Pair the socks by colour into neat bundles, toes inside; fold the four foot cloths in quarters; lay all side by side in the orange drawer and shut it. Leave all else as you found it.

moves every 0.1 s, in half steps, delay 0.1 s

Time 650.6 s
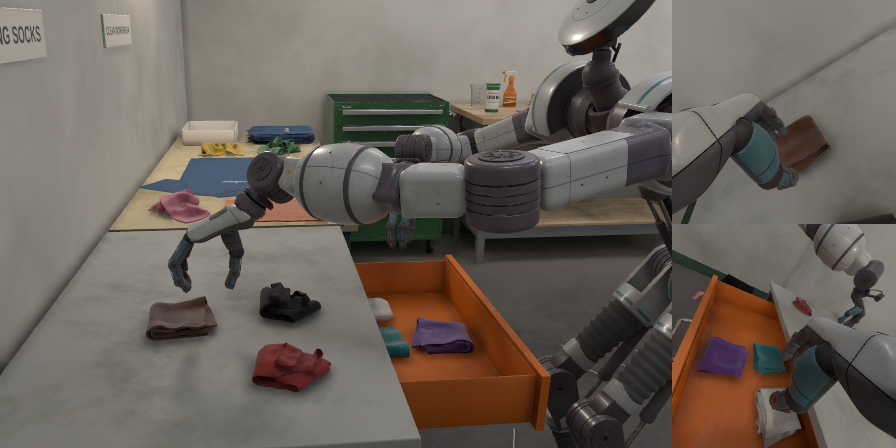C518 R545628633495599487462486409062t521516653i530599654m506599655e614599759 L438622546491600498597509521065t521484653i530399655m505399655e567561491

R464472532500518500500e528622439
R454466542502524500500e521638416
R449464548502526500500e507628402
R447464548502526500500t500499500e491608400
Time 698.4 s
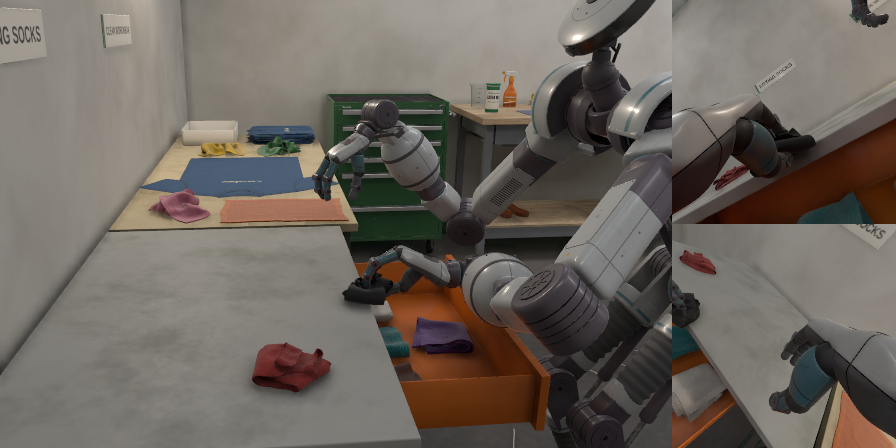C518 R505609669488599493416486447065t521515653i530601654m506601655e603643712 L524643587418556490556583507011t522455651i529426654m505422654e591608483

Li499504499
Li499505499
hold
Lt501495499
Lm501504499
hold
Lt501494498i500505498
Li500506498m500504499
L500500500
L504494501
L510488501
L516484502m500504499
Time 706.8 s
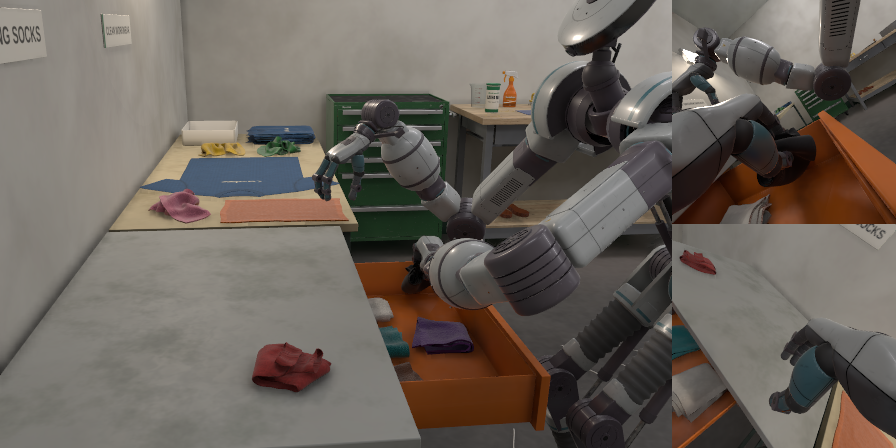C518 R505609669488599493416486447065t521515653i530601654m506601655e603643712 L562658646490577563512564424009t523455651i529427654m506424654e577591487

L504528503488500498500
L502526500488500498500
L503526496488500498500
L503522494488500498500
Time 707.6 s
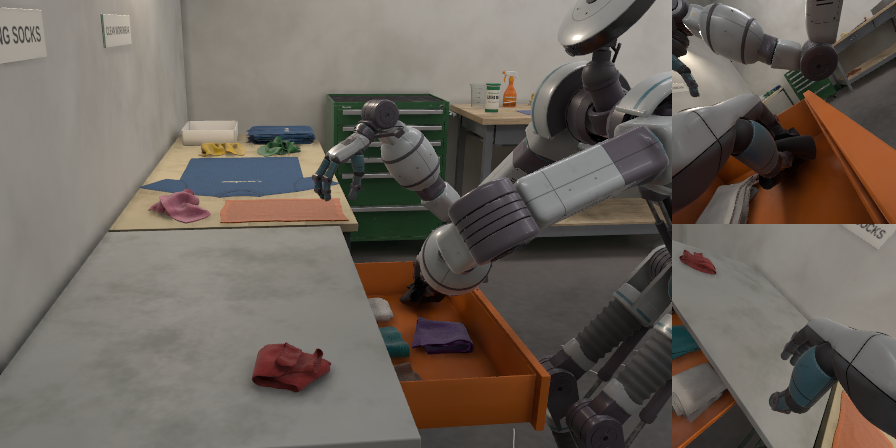C518 R505609669488599493416486447065t521515653i530601654m506601655e603643712 L564669644492587550514550415009t523455652i529427654m506424654e565574499

L501516490490500499500
L501514490492500499500e483468524
L503514490494500499500e488476517
L501510490494500499500e492484511
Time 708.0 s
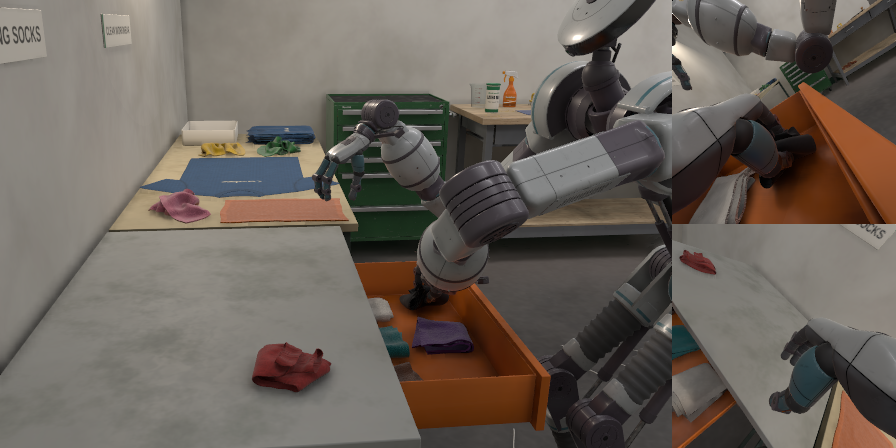C518 R505609669488599493416486447065t521515653i530601654m506601655e603643712 L564672642493589545514545412009t523455652i529427654m506424654e562568503

L504512488494500499500e495488507
Le495490505
L500502498
hold
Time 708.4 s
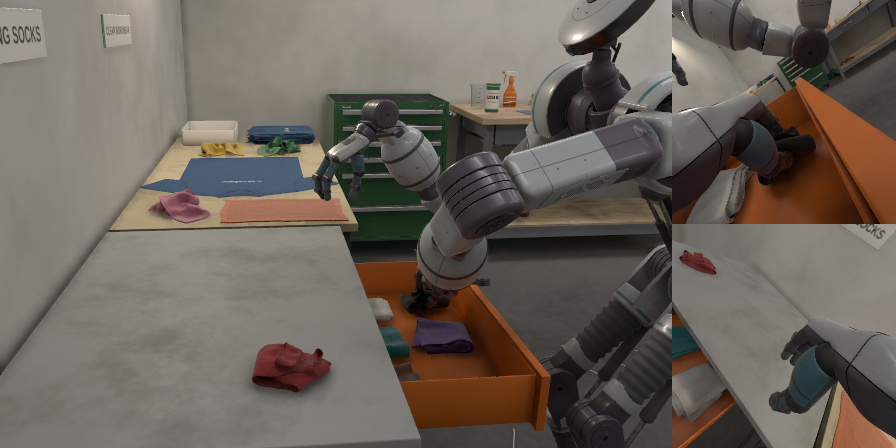C518 R505609669488599493416486447065t521515653i530601654m506601655e603643712 L565674640493590542514543411009t523455652i529427654m506424654e561567504

hold
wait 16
L500500500498500500500i500505499
Lt499494499
L500500502498500500500t499495499i500504499
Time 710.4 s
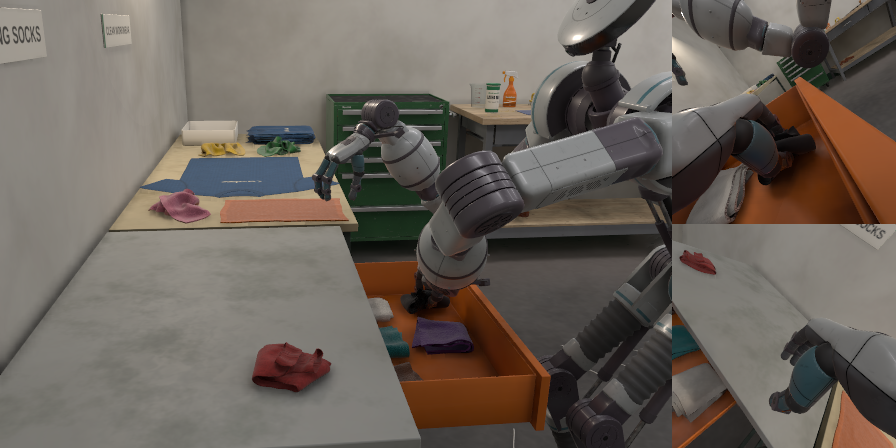C518 R505609669488599493416486447065t521515653i530601654m506601655e603643712 L565674640493591541514542410009t523455652i529427654m506424654e560566505

L500500500496500499500t499497499i500502499m500501499
Lt499502500i500498500m500499500
L500500502498500500500t498508501i500492501m500495501
L500500500496500499500t498506501i500495501m500498501
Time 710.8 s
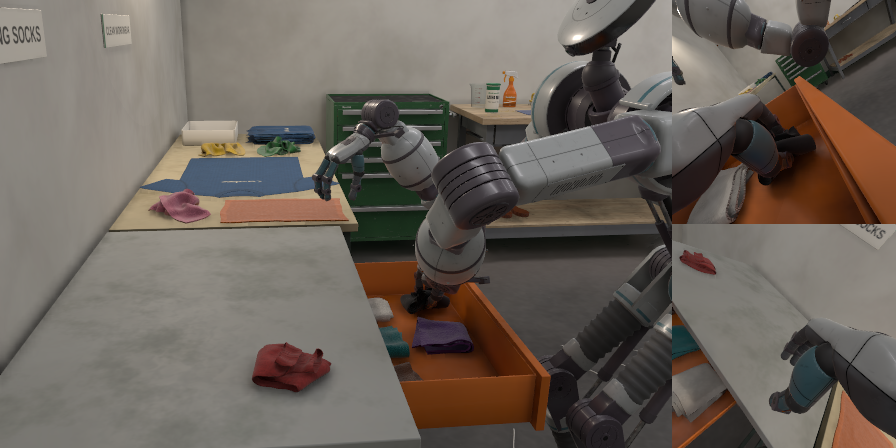C518 R505609669488599493416486447065t521515653i530601654m506601655e603643712 L565674640493592540515540410013t523458652i529426654m506423654e559563507

Lt499508501i501493501m500495501
L501500496496500499500t500503500i500498500m500498500
L501500490494500497500t500504500i500496500m500494500
L502498488494500499500t501500500i500500499m500498500
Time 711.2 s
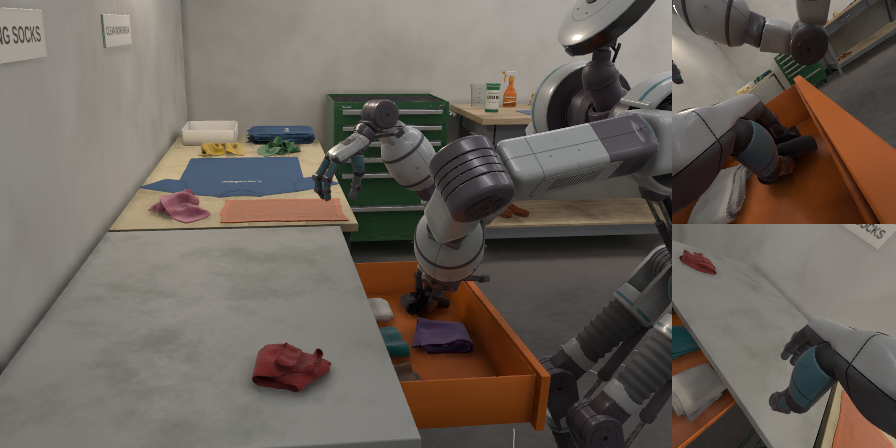C518 R505609669488599493416486447065t521515653i530601654m506601655e603643712 L565674639494593537515538409026t521465653i530419655m506419655e558559509

L502498486496500499500t500503500i500497500m500495500
L504500484496500499500t500501500i500498500
L503498480496500499500t500505500i500495500m500494500
L503496476496500499500t500502500i500498500m500498500e501476496
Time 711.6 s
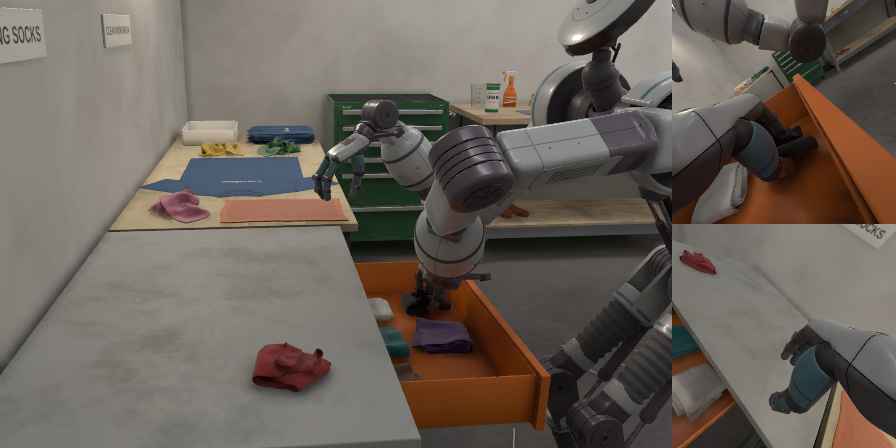C518 R505609669488599493416486447065t521515653i530601654m506601655e603643712 L565674636494594534515535407033t521468653i530416655m506413655e558556509

L504496472496500499500t500505500i500496500m500497500e504478488
L506496471496500497500t500502500i500498500m500501500e509486475
L503492474496500497500t500505500i500495500m500498500e509486477
L503488480496500499500t500502500i500498500m500501500
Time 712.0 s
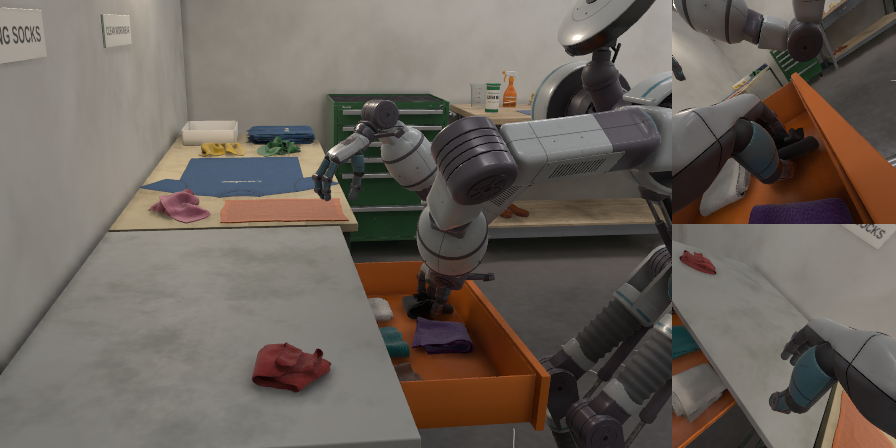C518 R505609669488599493416486447065t521515653i530601654m506601655e603643712 L566673630495595532515532407040t521472653i530412655m506410655e559552505

L502484486t500504500i500496500m500497500
L501478492496500499500t500501500i500499500m500499500
L499466494t500504500i500496500m500496500
L501456496496500499500t500507500i500493500m500494500
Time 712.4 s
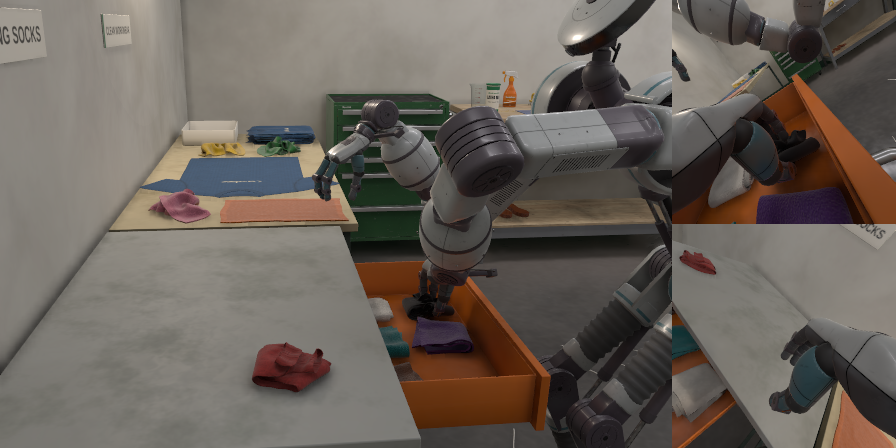C518 R505609669488599493416486447065t521515653i530601654m506601655e603643712 L567669627495595529515530406046t521475653i530409655m506409655e559545505

L501448496t500509500i500492500m500492500e501434510
L500446498496502499500i500494500
L500466500
L500488502
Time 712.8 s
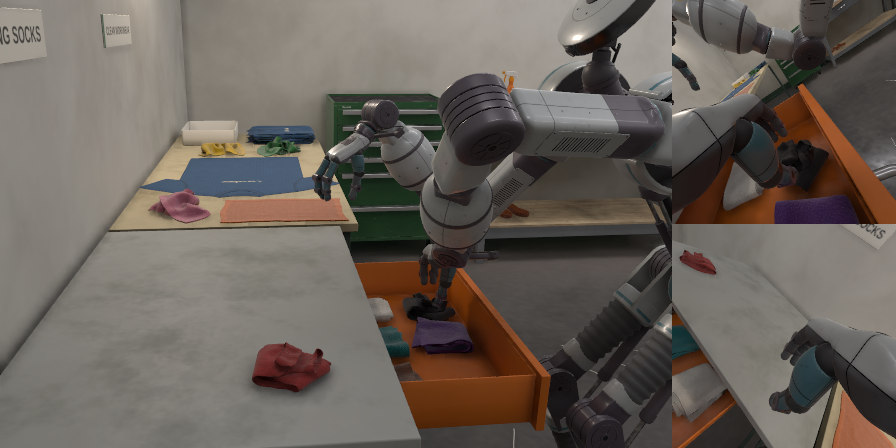C518 R505609669488599493416486447065t521515653i530601654m506601655e603643712 L567658626495596527515527405062t521483653i530401655m506401655e560532507

hold
hold
hold
hold
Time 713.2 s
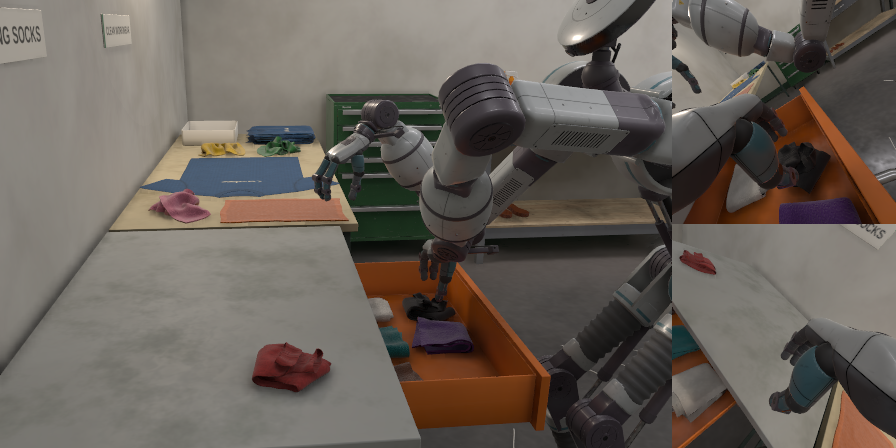C518 R505609669488599493416486447065t521515653i530601654m506601655e603643712 L567658626496596527515527405063t521484653i530400655m506400655e560532507

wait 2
L499494496500498500500
L491460479492490499500e512442498
L481424459486482496500e525378509
L477416447484478496500e536356515
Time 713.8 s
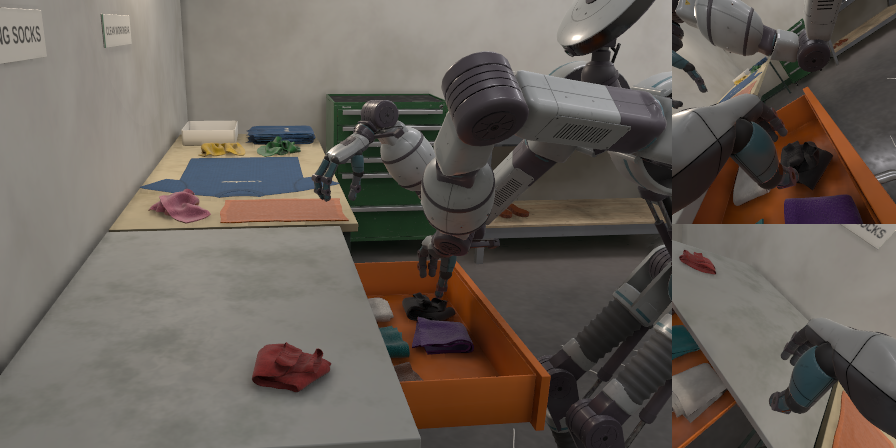C518 R504609669488599493416486447065t521515653i530601654m506601655e603643712 L565649621495597522522523405064t521484653i530400655m506400655e562520507

L476428438484476496500e543370510
L471444430486474496500e548402488
R498500500500502500500 L466456423488472496500e550438454
L465468415491470495500e554472426
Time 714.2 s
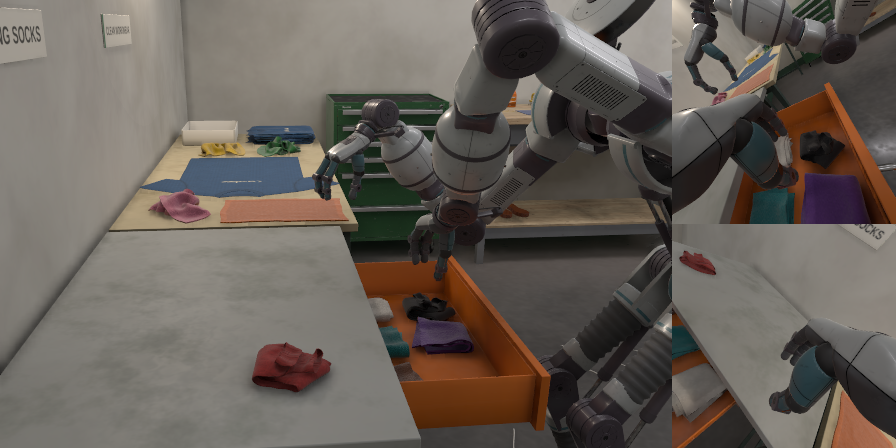C518 R505610670488599492416486447065t521515653i530601654m506601655e603643712 L559637607495599512540513409064t521484653i530400655m506400655e572499502

L459470410491470495500e560486413
L460474406493470495500e565498408
L460476402492470497500e569508408
L463478400492472497500e575512403
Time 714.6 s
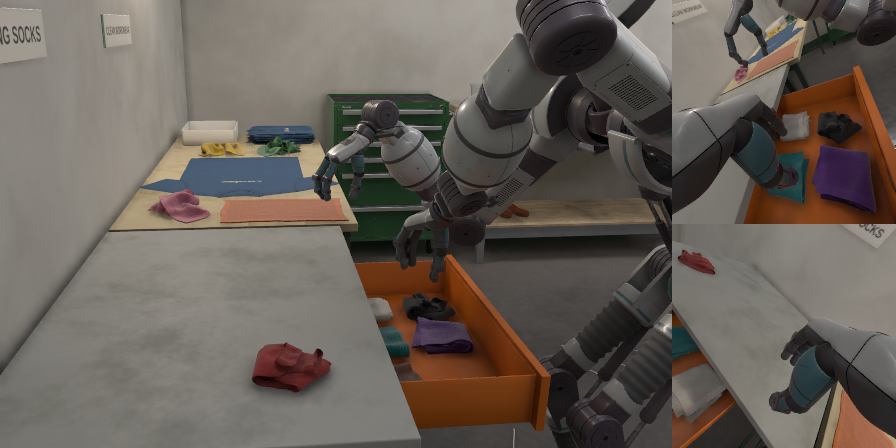C518 R505609669488599492416486448065t521515653i530601654m506601655e603643712 L550631586496600506560507420064t521484653i530400655m506400655e587499482

L469482399495472495500e577524407
L477484400496474497500e583528408
L483486399498478500500e588536413
L489488400498480500500e594544414
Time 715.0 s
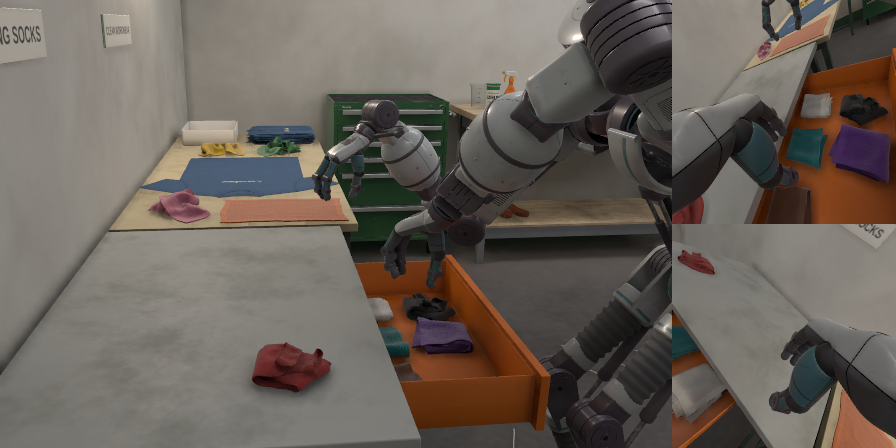C518 R505610669488599492416486448065t521515653i530601654m506601655e603643712 L545627564497600503574504433064t521484653i530400655m506400655e605505462

L491486400498480500500e599548418
L495486399500480500500e607554423
L495488399500480502500e608566431
L497490397500482502500e613580436
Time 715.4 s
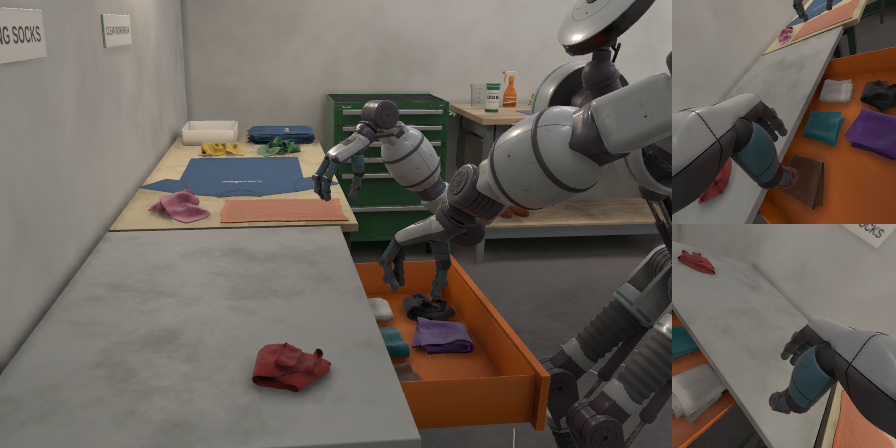C518 R505609669488599492416486448065t521515653i530601654m506601655e603643712 L543624543496600503583505444064t521484653i530400655m506400655e628518445

L501492397500484502500e616590443
L503494398500486502500e617594453
L504494396500490502500e611592466
L507498398502494502500e604588477
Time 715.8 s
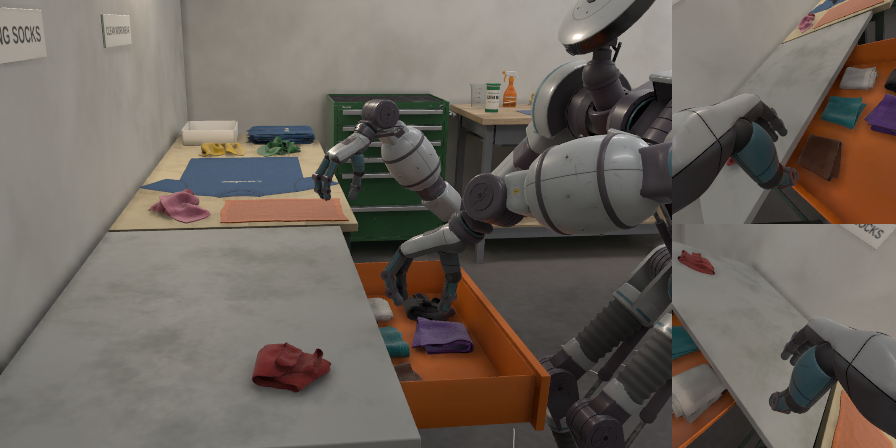C518 R505610669488599492416486448065t521515653i530601654m506601655e603643712 L544623520495600503588506453064t521484653i530400655m506400655e653538435

R500498500 L509498398502496502500e599568485
L515502399502498502500e593554496
L519500400501500504500e589542500
L523498400501500506500e588536504
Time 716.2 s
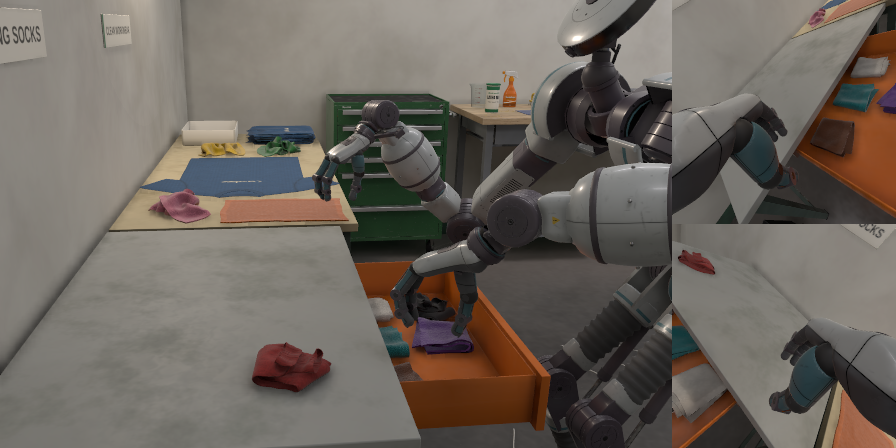C518 R505609669488599492416486448065t521515653i530601654m506601655e603643712 L547623498492600505589509455064t521484653i530400655m506400655e673550433

R500500500 L527500401503500508500e582532505
L531502401503500508500e583530511
L535502400503502508500e579532514
L535498402505502509500e570538517
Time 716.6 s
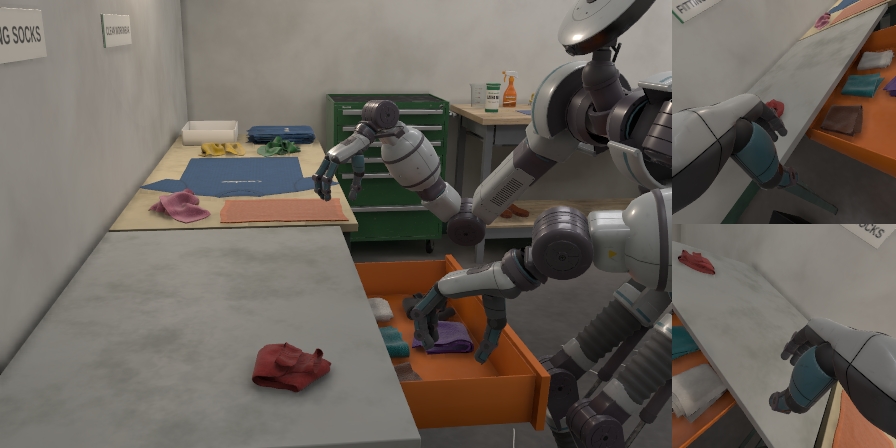C518 R505609669488599492416486448065t521515653i530601654m506601655e603643712 L553622477485599507588516455064t521484653i530400655m506400655e692557435

L536502408505502509500e564532517
L524502443e537518511
L509502481
hold
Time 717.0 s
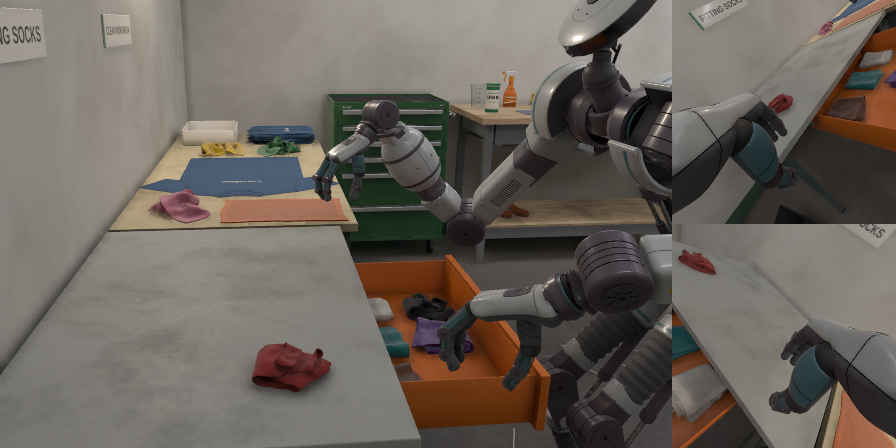C518 R505609669488599493416486448065t521515653i530601654m506601655e603643712 L558622464481598510586521454064t521484653i530400655m506400655e700562438

hold
L500500500500500500500
hold
hold
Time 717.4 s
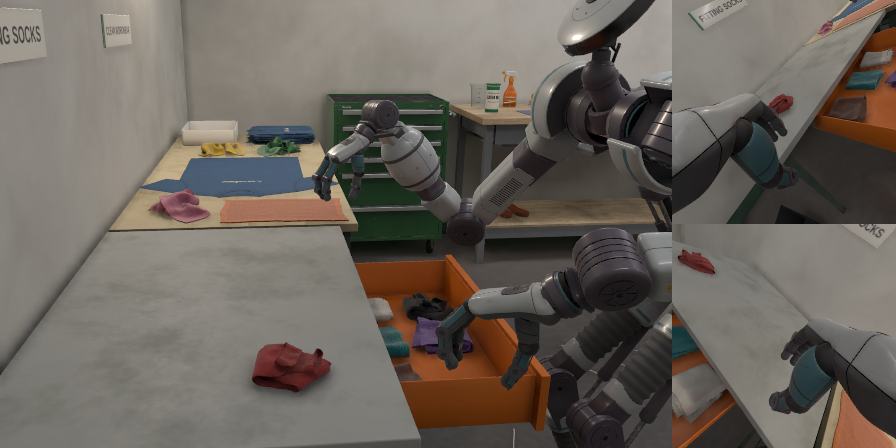C518 R505609669488599493416486448065t521515653i530601654m506601655e603643712 L558622464481598510586521454064t521484653i530400655m506400655e700562438

R499498496500498500500
R496496487498494502500
R495494477497490504500e494496499
R492490467497486506500e492494503
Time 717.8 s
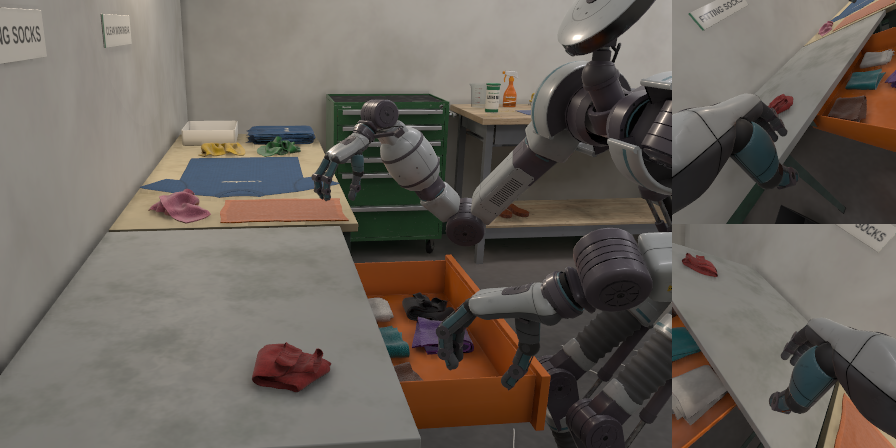C518 R504609666487599491418484444065t521515653i530601654m506601655e602643711 L558622464481598510586521454064t521484653i530400655m506400655e700562438

R492486457495482507500e488492502
R493484447493480509500e486492498
R492480438492476511500e484490498
R493476429491472511500e480488499
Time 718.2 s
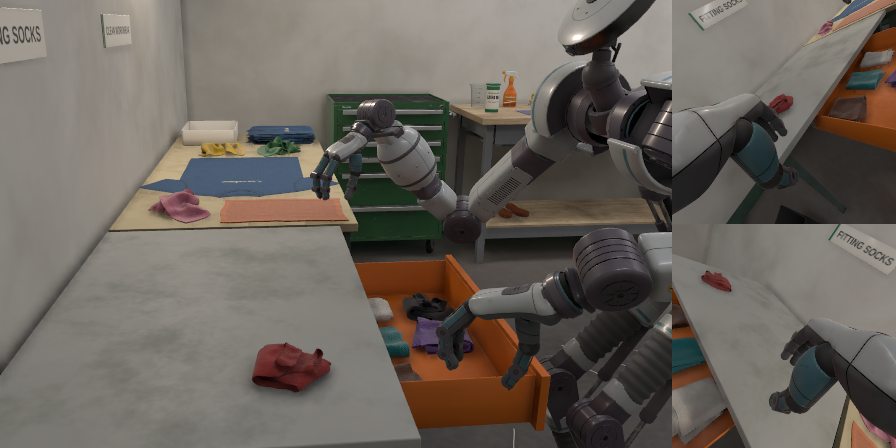C518 R502605655483597485429477433065t521515653i530601654m506601655e598640712 L558622464481598510586521454064t521484653i530400655m506400655e700562438

R496474423488470513500e478486499
R499472415486468512500e476486499
R502466407484466514500e474484497
R507464402482464514500e472482496
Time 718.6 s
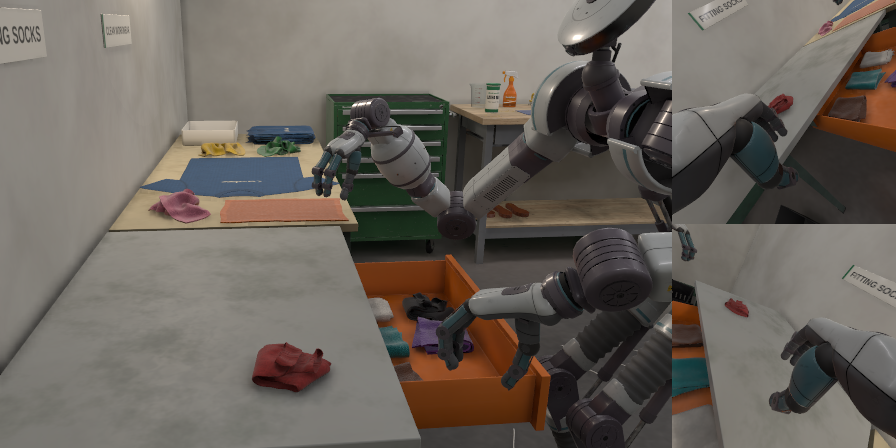C518 R502599636479594473449465421066t521515653i530601654m506601655e593637712 L558622464482598510586521454064t521484653i530400655m506400655e700562438

R511460401478464513500e472480498
R517458399476464513500e472480498
R521454398474464513500e470476498
R525452398472464512500e468474500
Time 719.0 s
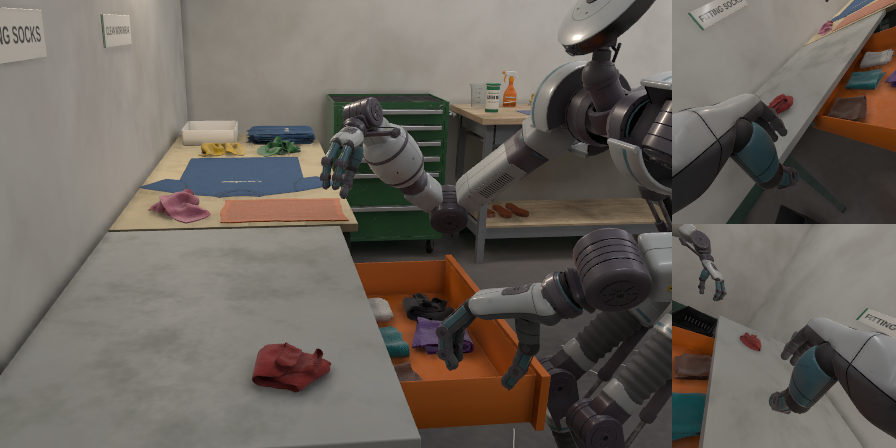C518 R505589614480586453475449417066t521515653i530601654m506601655e586631711 L558622464482598510586521454064t521484653i530400655m506400655e700562438

R527450401468466510500e468472500
R529448405467468506500e468472498
R526446411465472504500e468468498
R523448416466476500500e468466500
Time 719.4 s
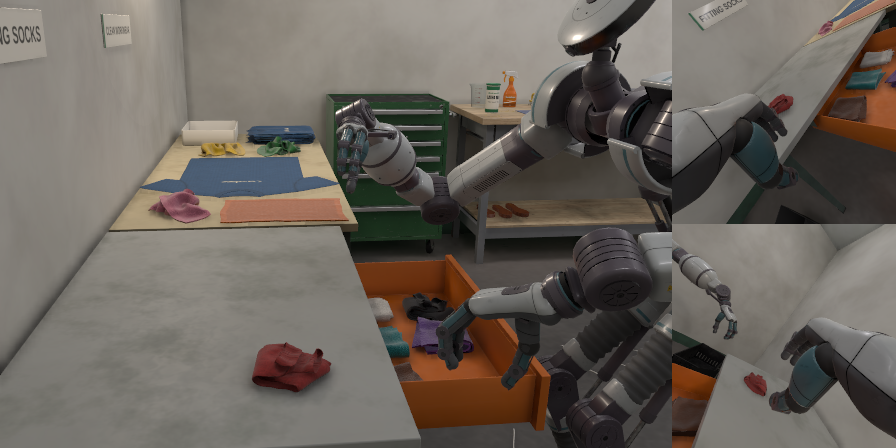C518 R512578592489572432497431427066t521515653i530601654m506601655e578624712 L558622464482598510586521454064t521484653i530400655m506400655e700562438

R518448424466480498500e468464500
R509450429465486493500e468464500
R501456434465492489500e470464500
R490464440470496486500e470462500
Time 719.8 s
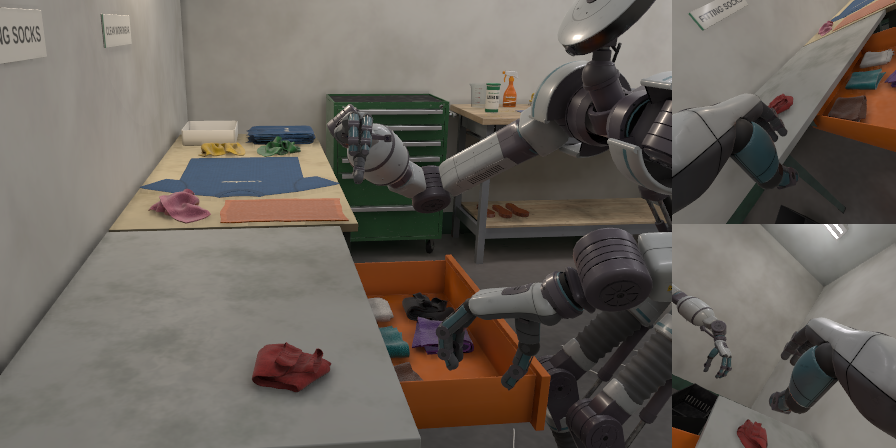C518 R515566576500554416501416446066t521515653i530601654m506601655e571616712 L558622464482598510586521454064t521484653i530400655m506400655e700562438

R475470446472502484500e469458502
R462482453476510481500e473458503
R451494457481516479500e475458503
R442504462484520480500e475456503
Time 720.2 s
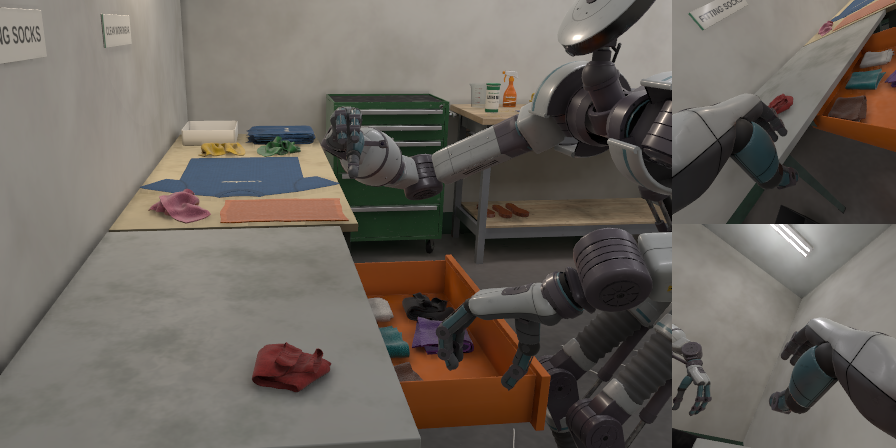C518 R507561565502539408486409461066t521515653i530601654m506601655e565606712 L558622464481598510586521454064t521484653i530400655m506400655e700562438

R438518466490524481500e475456503
R440526468498526482500e476458501
R448534467504528486500e478460497
R460538465509528491500e478460495
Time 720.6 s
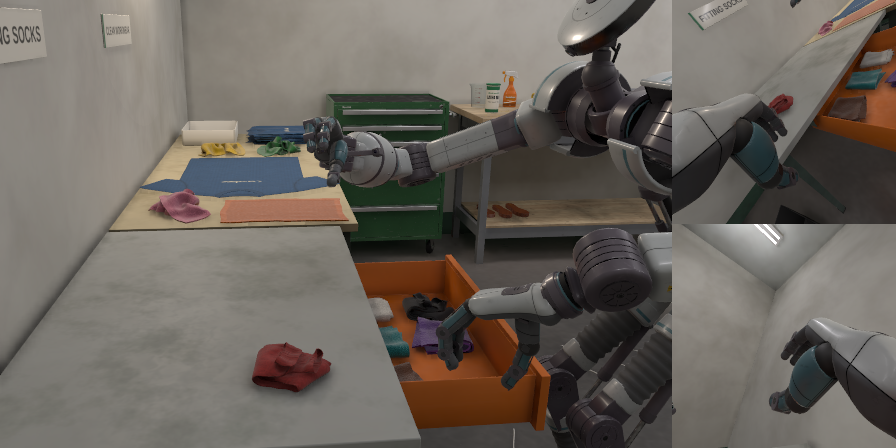C518 R494566558491536407468411468066t521515653i530601654m506601655e559597712 L558622464482598510586521454064t521484653i530400655m506400655e700562438

R473542462515526496500
R483548459520524499500e476464487
R492550457527522497500e474464480
R500560458533522494500e473462476
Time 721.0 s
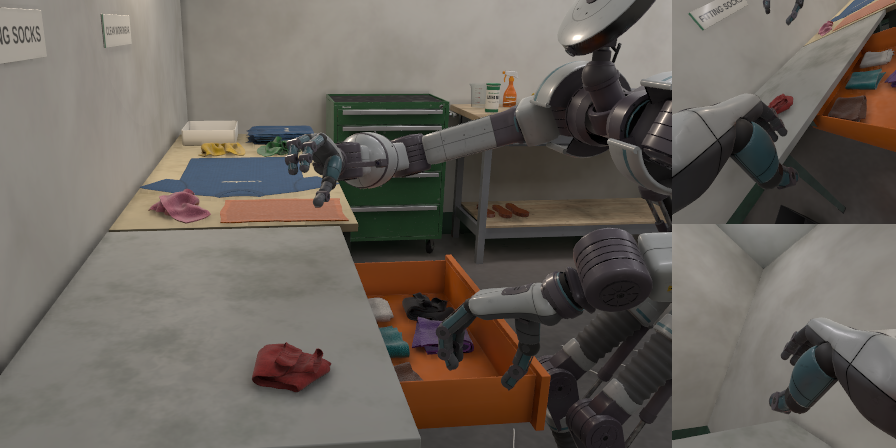C518 R489576550476549416460416463066t521515653i530601654m506601655e554590709 L558622464482598510586521454064t521484653i530400655m506400655e700562438

R503556464536522491500e475462475 L500500500
R501548478534522486500e477466475
R499540490530522484500e477466475
R496536497527524481500e479468477
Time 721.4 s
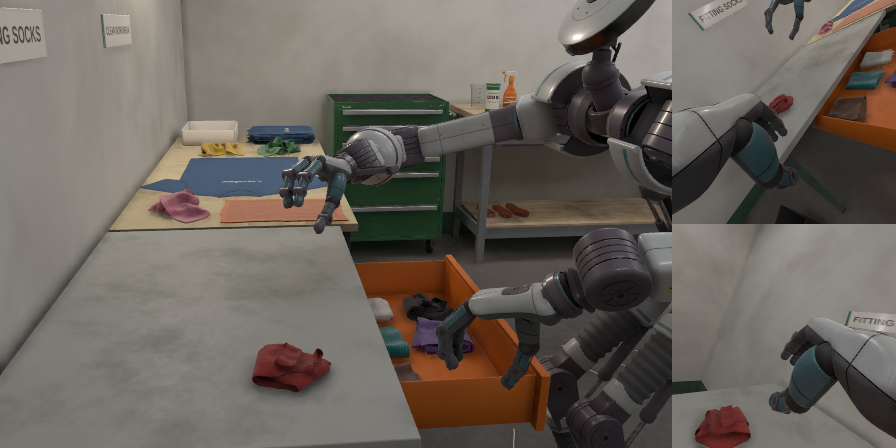C518 R488589545470569434445431452066t521515653i530601654m506601655e550583704 L558623464482598510586521454064t521484653i530400655m506400655e700562438

R496526503525524481500e481470475
R497524510523524481500
R498522514521524481500
R500520518520524483500
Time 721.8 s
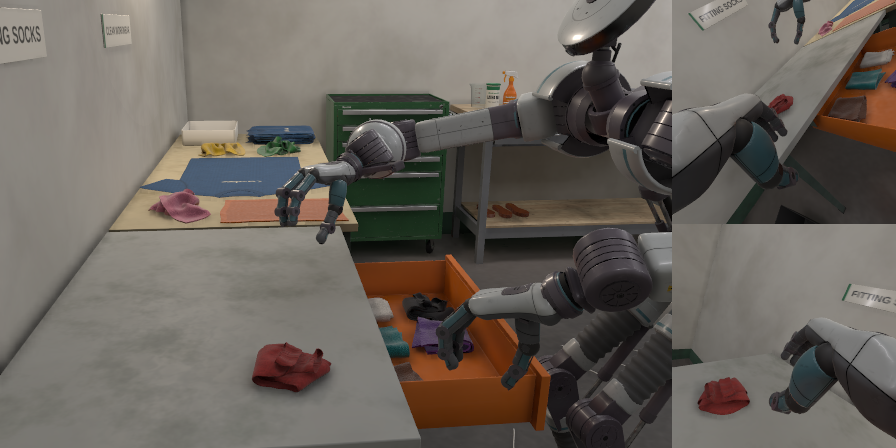C518 R488595548471583452428448454066t521515653i530601654m506601655e546578699 L558622464482598510586521454064t521484653i530400655m506400655e700562438

R501516520520522484500
R505516521518520484500
R510514519518520486500
R511510522520518488500
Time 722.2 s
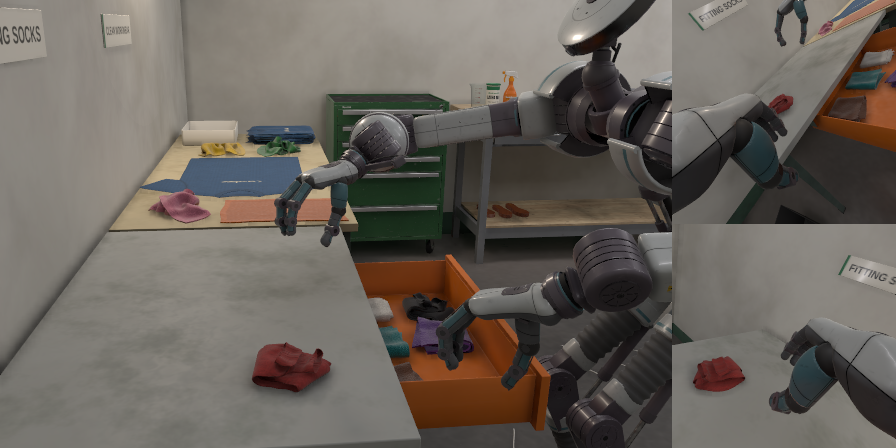C518 R489599553475591468416463460066t521515653i530601654m506601655e544574695 L558622464482598510586521454064t521484653i530400655m506400655e700562438

R511510522517516490500
R511508522515516490500
R511506522515514492500
R512506520515512492500
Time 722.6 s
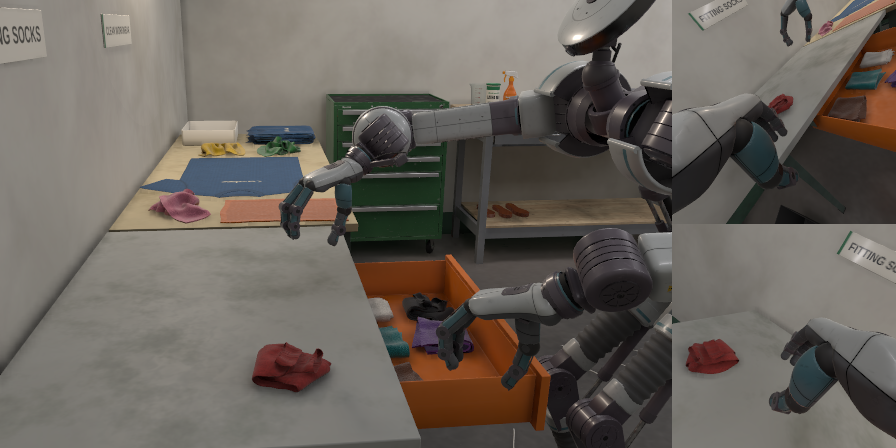C518 R491601558479596481409473467066t521515653i530601654m506601655e542570692 L558622464481598510586521454064t521484653i530400655m506400655e700562438

R512506518513512494500
R510502517513510494500
R508500515511508495500
R506500513508508497500
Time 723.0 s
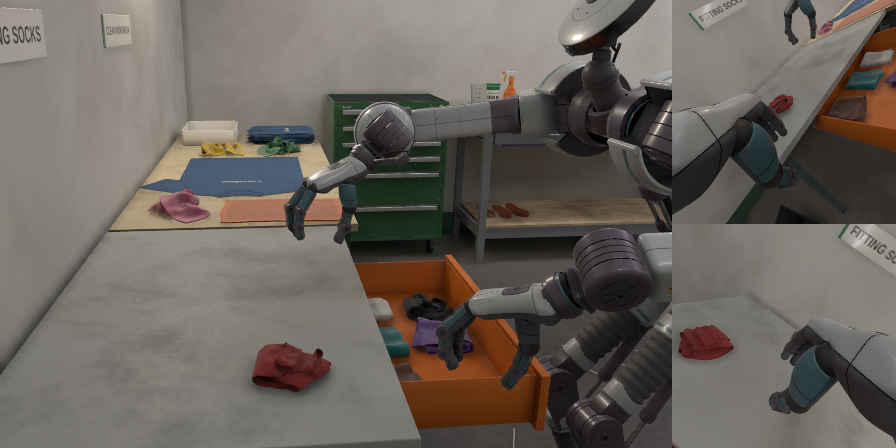C518 R494602563482598491406480472066t521515653i530601654m506601655e541568690 L558622464481598510586521454064t521484653i530400655m506400655e700562438

R507502509506506497500
R505500505
R502500502502502498500
R500500502
